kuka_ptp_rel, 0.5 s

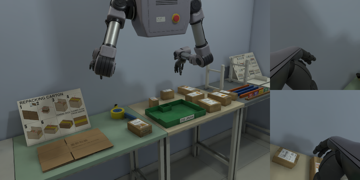R joints -6 18 101 10 -58 14, 454 -384 1081, 0 0 -100, 99 -15 0, 79, tips 15 0 124, 25 93 126, 5 94 125, -15 94 122, -38 93 108. L joints -41 24 137 -4 -41 27, 329 320 1200, 31 0 -95, -95 0 -31, 96, tips 15 12 123, 26 -105 124, 5 -106 125, -16 -106 122, -40 -102 103. Torso joints 776. Base. Camera -1144 548 1548, 90 -30 -32, -33 -94 -6

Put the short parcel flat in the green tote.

R: PTP_REL {A1 0.05, A2 -0.04, A3 -0.03, A4 -0.02, A5 -0.01, A6 -0.02}
R: GRIP(78.5)
L: PTP_REL {A1 0.04, A2 0.07, A3 -0.02, A4 0.00, A5 -0.01, A6 0.06}
SET_base({forward 17.9, left -22.7, turn_left 8.57})
